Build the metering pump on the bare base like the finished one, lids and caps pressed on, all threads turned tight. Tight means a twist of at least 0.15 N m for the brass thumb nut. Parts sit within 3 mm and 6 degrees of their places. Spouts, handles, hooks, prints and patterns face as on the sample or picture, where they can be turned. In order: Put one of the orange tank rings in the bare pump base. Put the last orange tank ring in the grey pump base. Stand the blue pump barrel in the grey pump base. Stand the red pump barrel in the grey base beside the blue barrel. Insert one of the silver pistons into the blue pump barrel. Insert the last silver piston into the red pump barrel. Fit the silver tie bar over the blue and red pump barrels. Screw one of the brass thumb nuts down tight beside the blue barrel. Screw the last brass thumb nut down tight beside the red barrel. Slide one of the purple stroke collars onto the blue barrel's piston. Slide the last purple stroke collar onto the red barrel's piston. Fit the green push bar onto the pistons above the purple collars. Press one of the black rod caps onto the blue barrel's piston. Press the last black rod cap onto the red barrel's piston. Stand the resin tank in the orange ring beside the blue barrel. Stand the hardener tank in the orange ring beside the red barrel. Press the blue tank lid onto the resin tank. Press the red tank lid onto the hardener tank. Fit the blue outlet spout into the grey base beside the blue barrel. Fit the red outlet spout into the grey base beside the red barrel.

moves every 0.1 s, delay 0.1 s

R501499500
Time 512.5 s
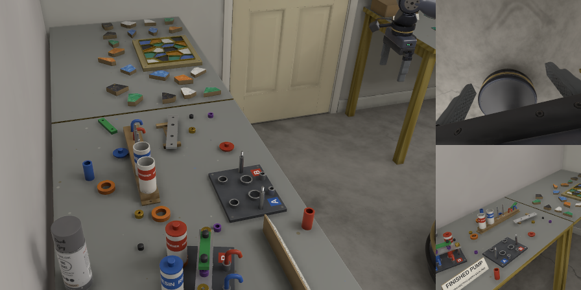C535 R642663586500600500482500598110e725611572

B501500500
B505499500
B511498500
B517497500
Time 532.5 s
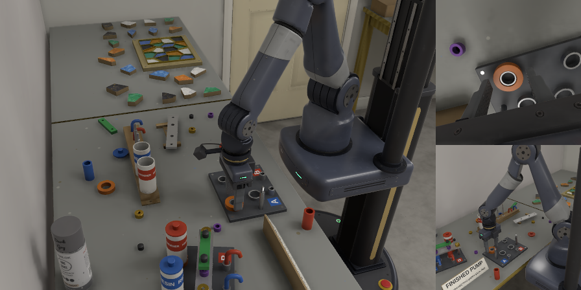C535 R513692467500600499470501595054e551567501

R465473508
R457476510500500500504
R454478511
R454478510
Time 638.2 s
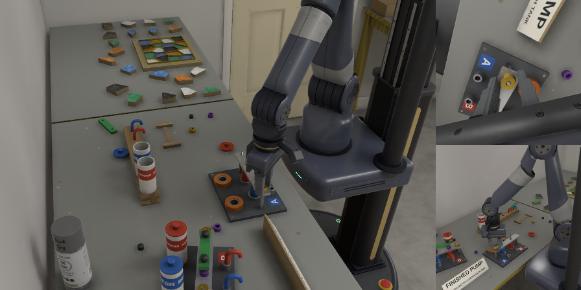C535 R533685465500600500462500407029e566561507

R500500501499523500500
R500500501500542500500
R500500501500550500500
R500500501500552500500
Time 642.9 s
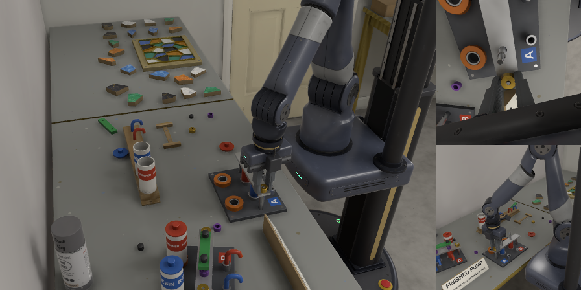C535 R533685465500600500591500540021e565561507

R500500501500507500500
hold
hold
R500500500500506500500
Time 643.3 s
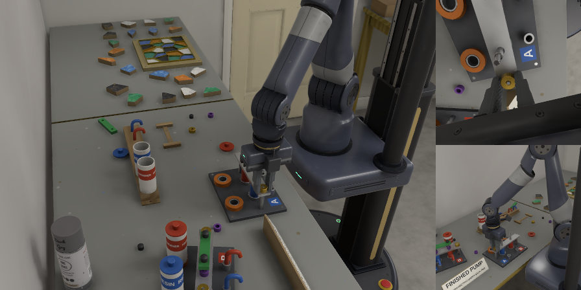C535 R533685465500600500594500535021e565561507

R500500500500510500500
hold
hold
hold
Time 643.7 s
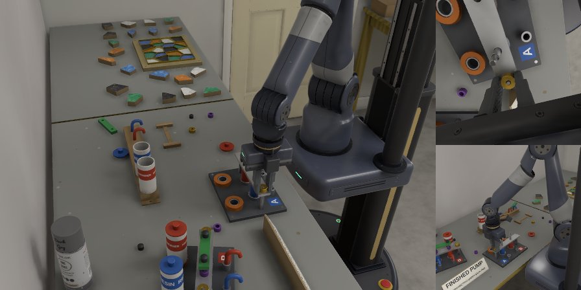C535 R533685465500600500596500528021e565561507

R500500501499502500510
hold
R500500501500501500500
hold
hold
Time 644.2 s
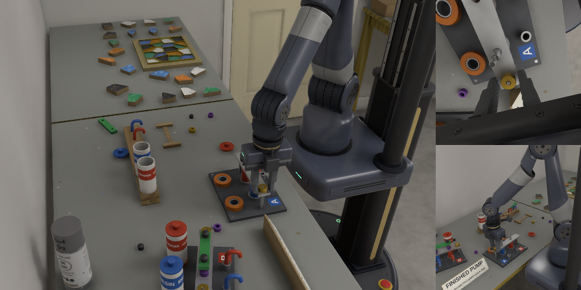C535 R533685465500600500596500527031e565561507

hold
R500494501
R500486502
R497473507500498500500
R493464513500495500500
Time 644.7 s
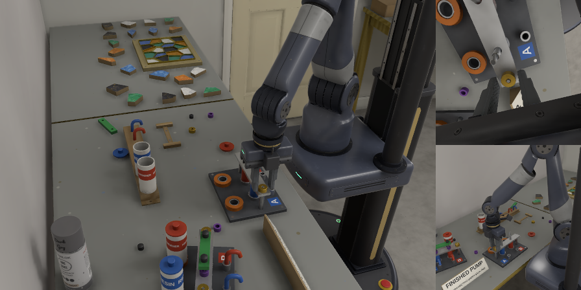C535 R533679466500600500596500527031e569559512

R488469524500491500500
R483480533500489500504
R480490539500487500500
R479497542500486500500
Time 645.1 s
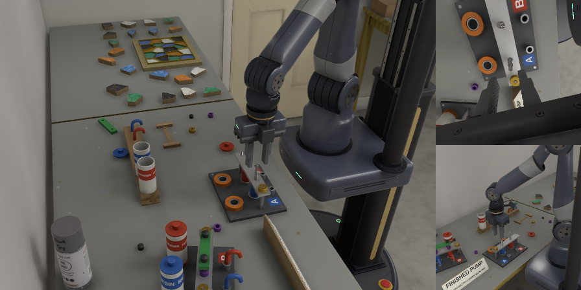C535 R527670476500600499592500540035e574557522

R478502545501486500500
R477505545501487500500
R479508541500487500500
R480512538500485500500
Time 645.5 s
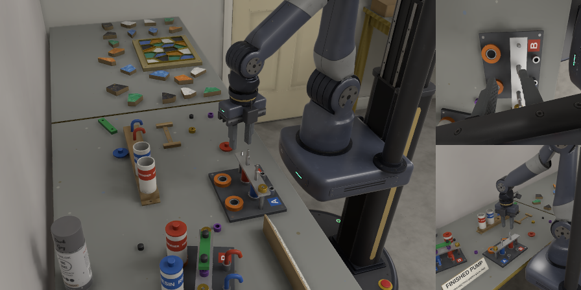C535 R517671495500600499582500558035e573557525

R480515539501484501500
R478518543501484501500
R476520546501484500500
R476520546501485500500
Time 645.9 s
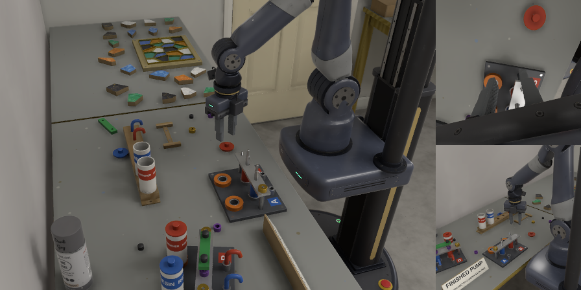C535 R508677512500600499566500575035e563559526

R476520546500485501500
R477520546500484501500
R476520546501484500500
R476520545501484500500
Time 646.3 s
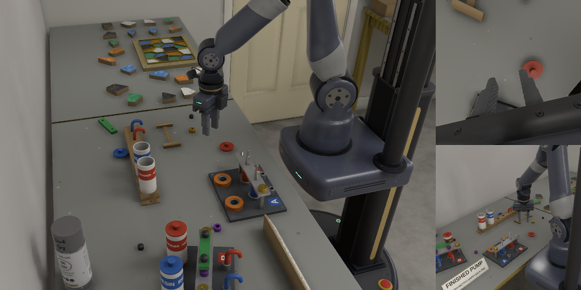C535 R497686532500600499547501588035e549563531

R477520545501485501500
R478519543501485501500
R482515534501488500500
R488510523500492500500
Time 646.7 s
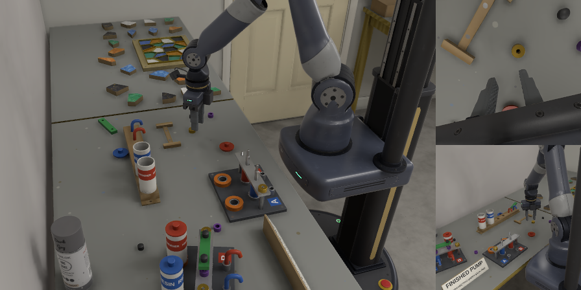C535 R487694550500600499526500597035e537569540

R494505512
R498502504501499501500
hold
R501500499
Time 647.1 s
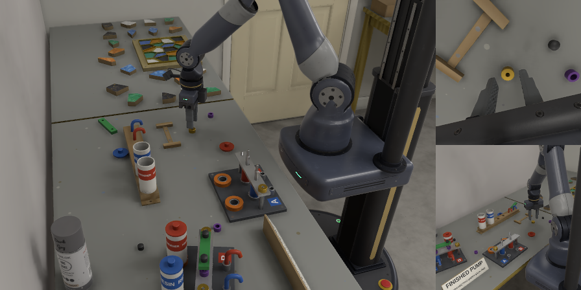C535 R484696554500600500521500598035e535571542

R501500499
R501505499
R500511499
R500514500
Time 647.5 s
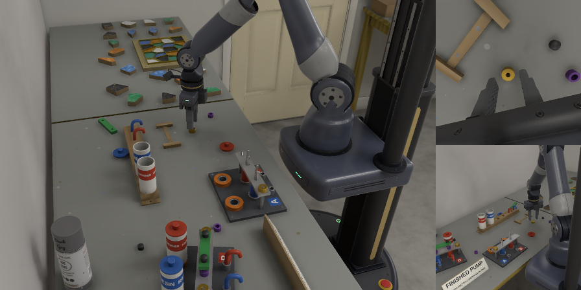C535 R485698554500600500521500598035e533572542

R500513500
R501507500
hold
hold
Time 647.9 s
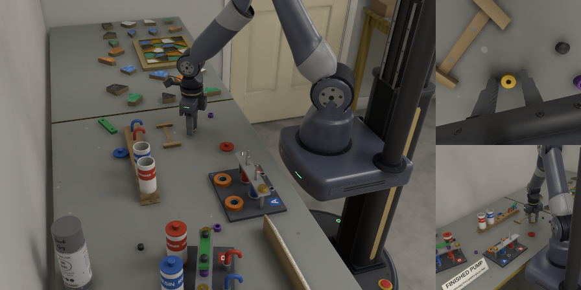C535 R485702554500600500521500598035e531574543

R500500500500500500477
hold
hold
hold
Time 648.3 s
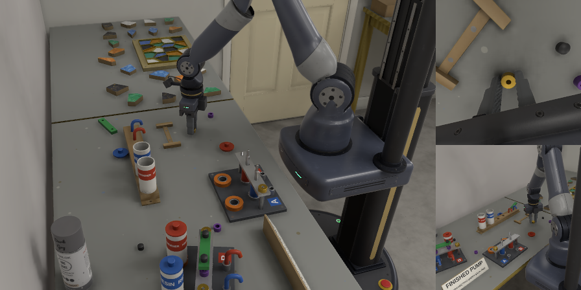C535 R484702554500600500521500598021e531574543

hold
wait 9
R502489497
R505480492
R514477479
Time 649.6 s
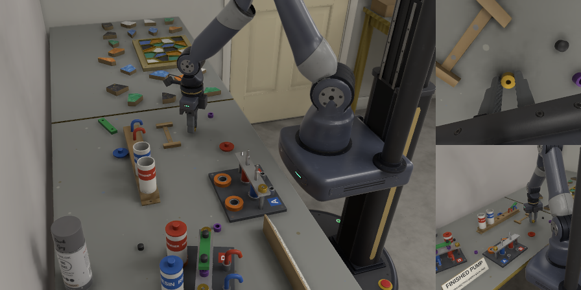C535 R485698552500600500521500598021e534571541

R523479467
R528480459
R529481457
R529481457
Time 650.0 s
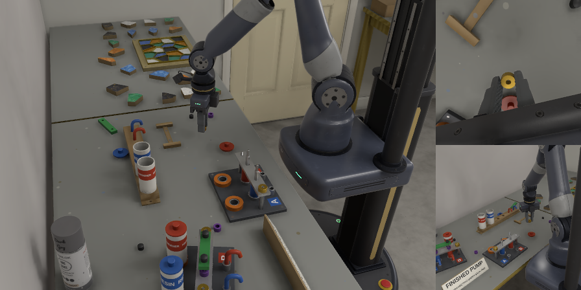C535 R497689536499600501521500598021e548563532

R529481457
R529481457
R530481456
R529481456
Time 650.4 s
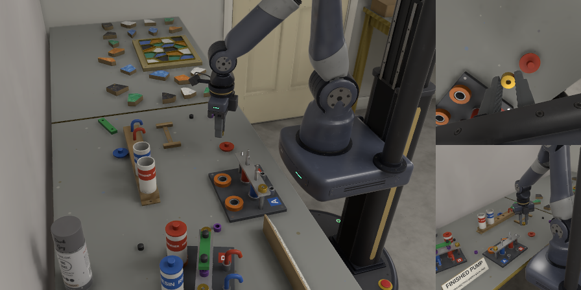C535 R510681518499600501521500598021e564558526

R529483457
R525492463
R520501471
R511507483
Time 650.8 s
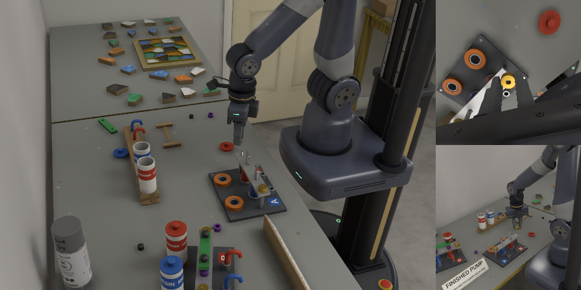C535 R522678501499600500521500598021e573557525

R503508494
R499505500
R500502501
hold
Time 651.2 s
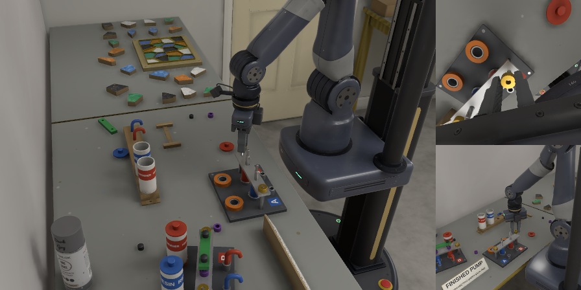C535 R522680500500600500521500598021e572557524

hold
hold
R499501501
R499504501
R500505501
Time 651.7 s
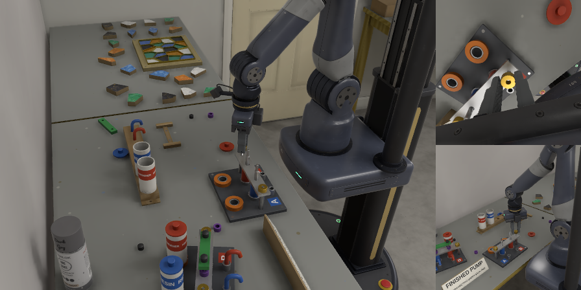C535 R522681500500600500521500598021e571557524

R500505501
R500505501
R500500500
hold
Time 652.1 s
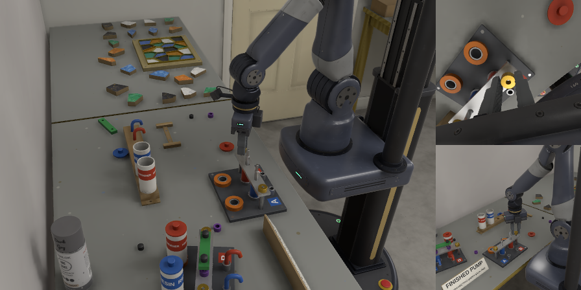C535 R522682500500600500521500598021e570558523

R500500501
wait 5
R500500501
R500501501
hold
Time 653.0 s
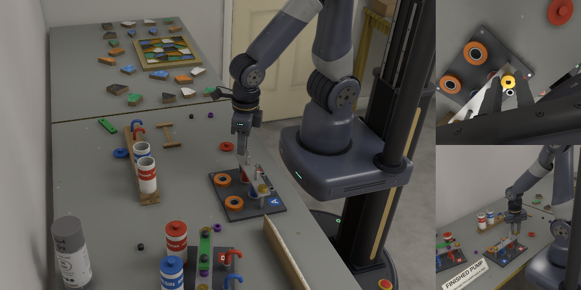C535 R522682501500600500521500598021e569558523

R500501500
R500502500
R500503500
R500504500
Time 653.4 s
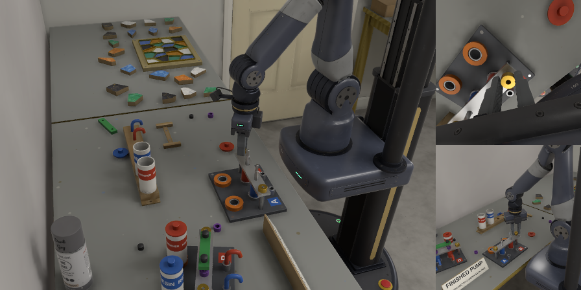C535 R522683501500600500521500598021e568558523

R500504500
R500500500
hold
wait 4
R500500499500514500500
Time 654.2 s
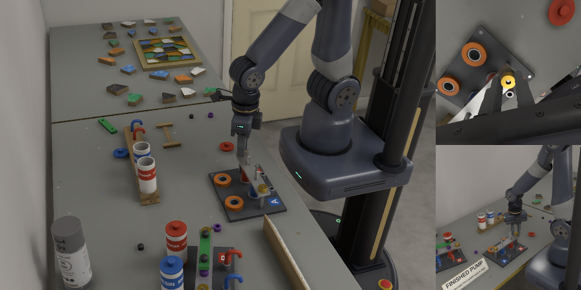C535 R522683501500600500523500597021e568558523

R500500499500529500500
R500500499499539500500
R500500500500545500500
R500500500500548500500
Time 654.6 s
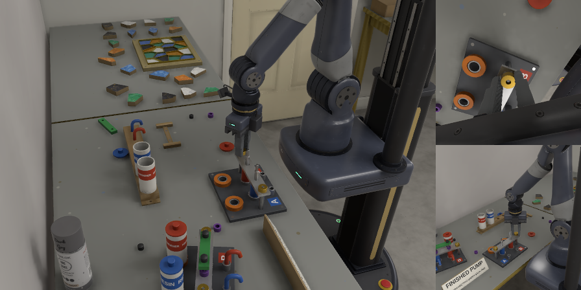C535 R522683501500600500568500573021e568558523

R500500500499548500500
R500500499500548500500
R500500499500548500500
R500500499500548500500
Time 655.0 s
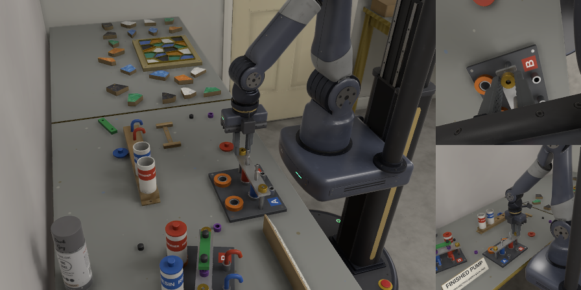C535 R522683501500600500599500510021e568558522

R500500499500548500500
R500500499499548501500
R500500500499546501500
R500500500500542500500
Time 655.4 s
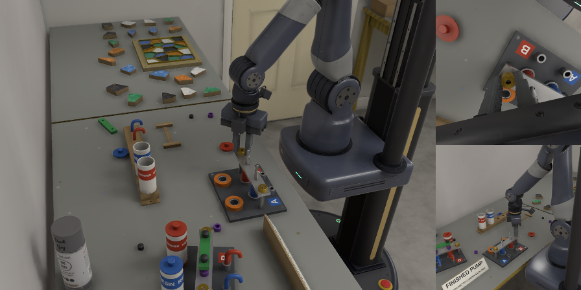C535 R522683501500600500582500443021e568558523

R500500500500535500500
R500500499500520500500
hold
hold
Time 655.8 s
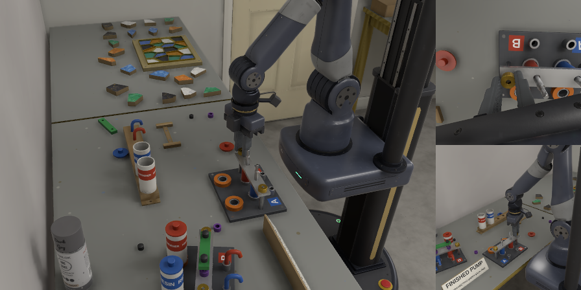C535 R522683501500600500559500419021e568558522

hold
R500500500500500500500
hold
hold
hold
R500500500500500500500
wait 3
R500500500500483500510
R500500500500466500508
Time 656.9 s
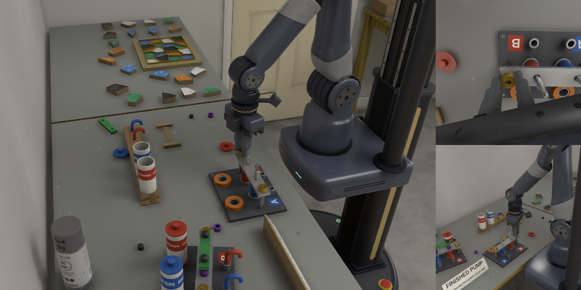C535 R522683501500600500566500425025e568558522

R500500500500455500500
R500500500500449500500
R500500500499445500500
R500500501499445500500
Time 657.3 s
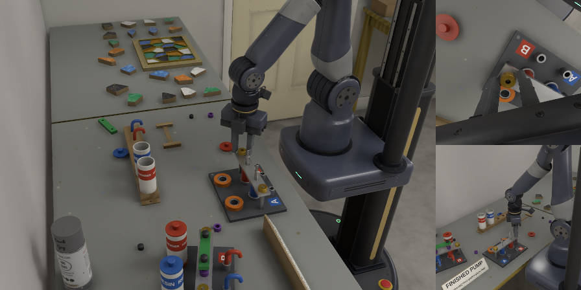C535 R522684501500600500598500478029e568558522

R500499501500445500500
R501499500500446500500
R500500500500445500500
R500500501500446500500
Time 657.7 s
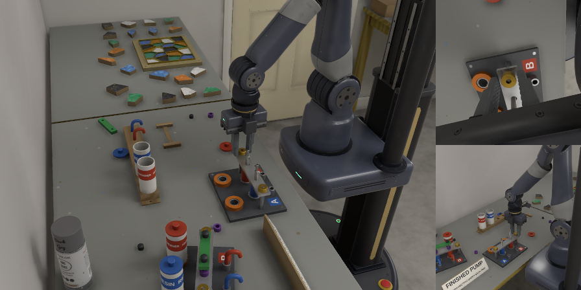C535 R522683501500600500582500557029e568558522

R500500501500446500500
R500500501500445500500
R500500500500446500500
R500499500500445500500
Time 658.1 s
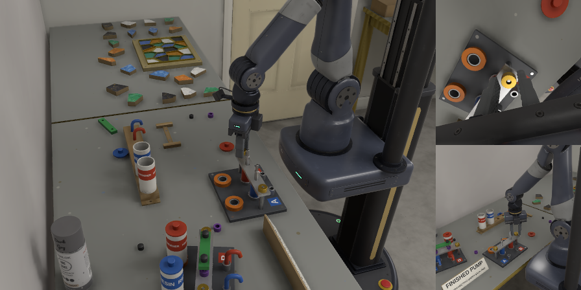C535 R522684501500600500515500599029e568558522

R500499500500446500500
R500500501500445500500
R500500501500445500500
R500500501500446500500
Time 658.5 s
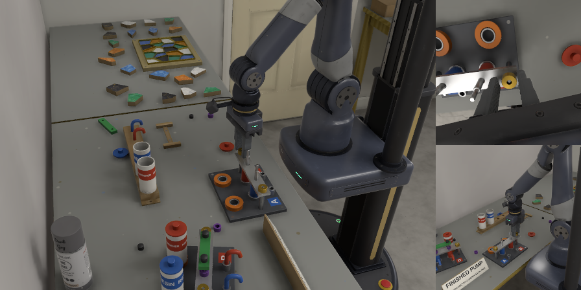C535 R522684501500600500438500579029e568558523

R500500500500445500500
R500500500500445500500
R500500500500445500500
R500499501500446500500
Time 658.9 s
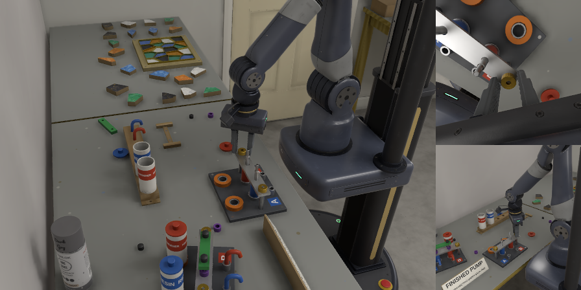C535 R522684501500600500400500508029e568558523

R500499501500446500500
R500500500500446500500
R501500500500445500500
R501500501500445500500
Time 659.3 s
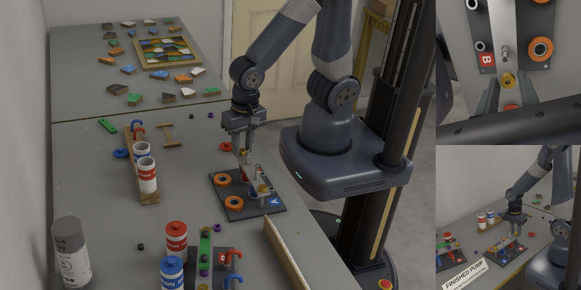C535 R522684501500600500426500433029e568558523

R500500501500446500500
R500500500500446500500
R500500500500453500500
R500499501500463500483
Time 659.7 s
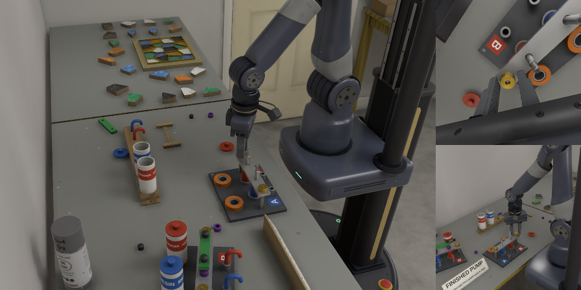C535 R522684501500600500497500400029e568558522

R500499501500493500500
R500500500500523500500
R500500500500543500500
R500500500500552500500
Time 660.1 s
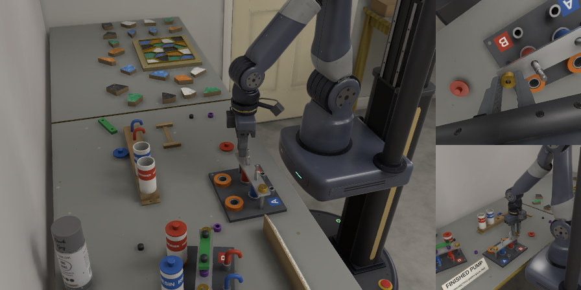C535 R522683501500600500494500400021e568558523

R500500500500555500500
R500500499500555500500
R500500499500555500500
R500500499500555500500
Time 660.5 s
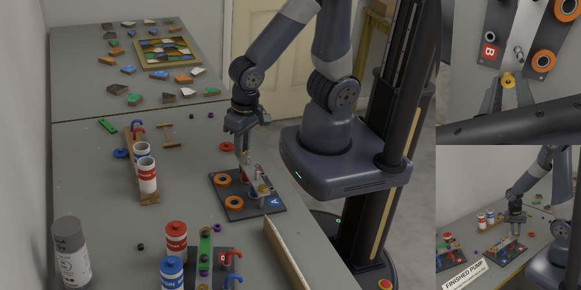C535 R522683501500600500423500436021e568558523

R500500499500555500500
R500500499500555500500
R500500499500554500500
R500500499500555500500
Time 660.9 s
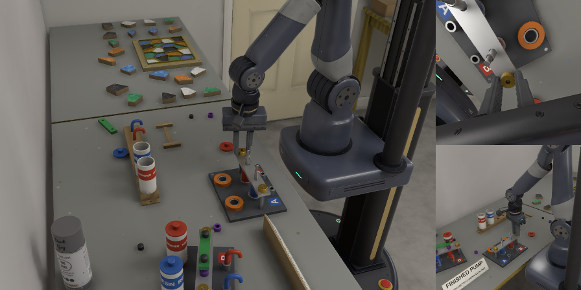C535 R522684501500600500401500512021e568558523

R500500499500555500500
R500500499500556500500
R500500499500556501500
R500500499500555501500
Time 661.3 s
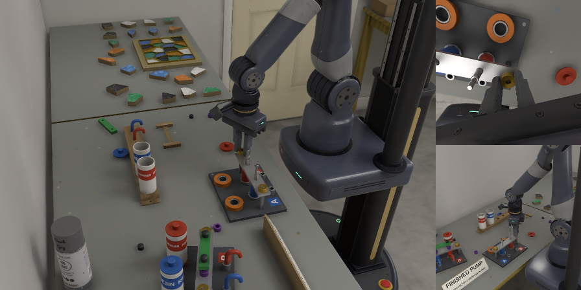C535 R522684501500600500442500581021e568558522

R500500499500554500500
R500500499499555500500
R500500499500555501500
R500500500500555500500
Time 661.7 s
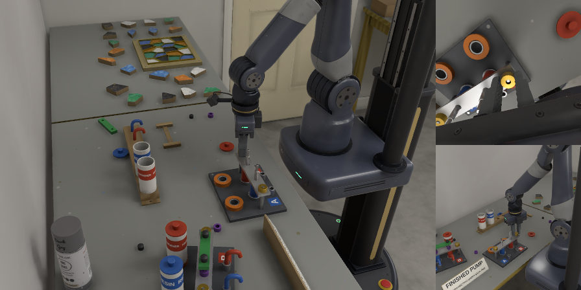C535 R522684501500600500519500598021e568558522

R500500500499555500500
R500500500500555500500
R500500500500554500500
R500500500500554501500
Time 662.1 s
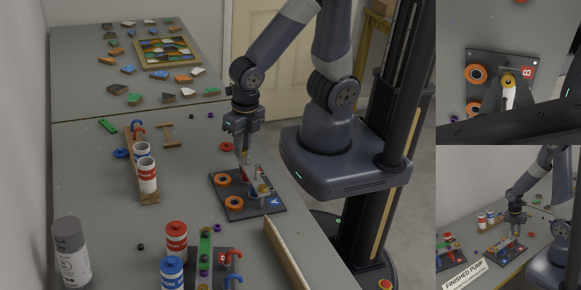C535 R522684501500600500585500553021e568558522

R500500500500555500500
R500500500500555500500
R500500500500554501500
R500500500500553500500
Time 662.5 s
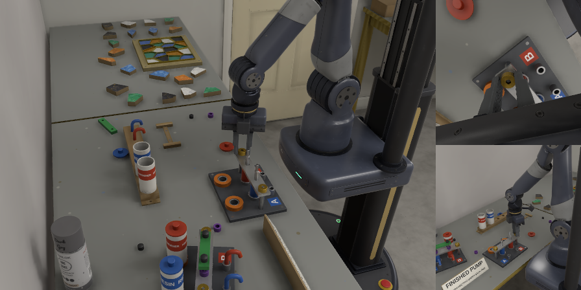C535 R522684501500600500597500474021e568558522

R500500500500548500500
R500500500500539501500
R500500500500523500500
hold
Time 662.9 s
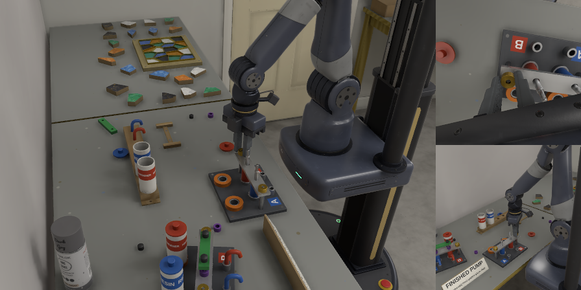C535 R522684501500600500561500421021e568558522

hold
R500500500500484500510
R500500500500467500508
R500500500500456500500
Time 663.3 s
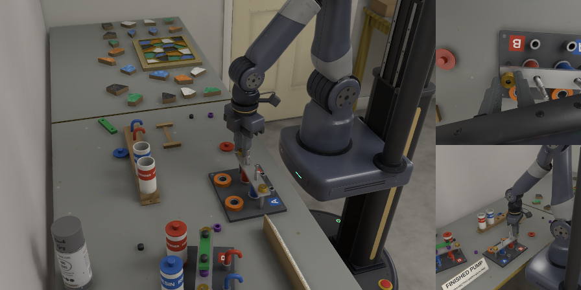C535 R522684501500600500571500430027e568558522

R500500500499449500500
R501500500499446500500
R501500501500445500500
R500500501500446500500
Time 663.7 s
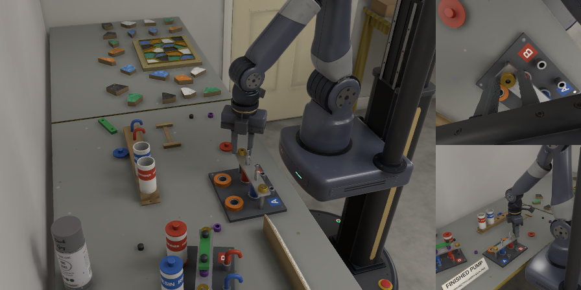C535 R522684501500600500600500498029e568558522

R500500500500445500500
R500500500500445500500
R500500501500446500500
R500499501500446500500
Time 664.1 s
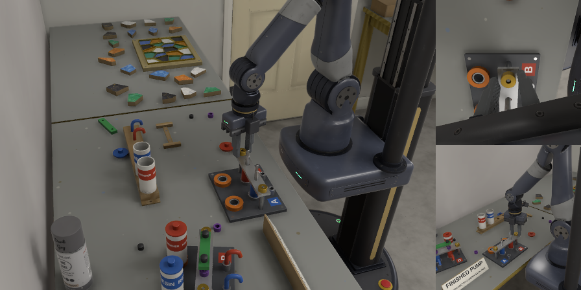C535 R522684501500600500562500579029e568558522

R500499500500446500500
R500500500500445500500
R500500501500445500500
R500500501500446500500
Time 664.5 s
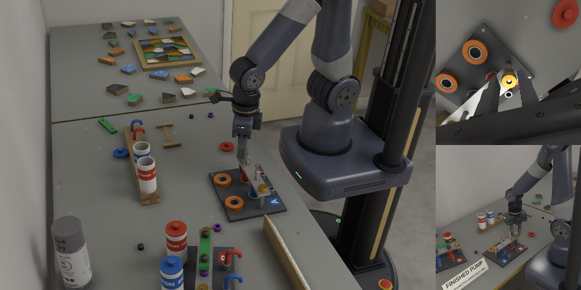C535 R522684501500600500485500599029e568558522

R500500500500446500500
R500500500500445500500
R500499501500445500500
R500499501500445500500
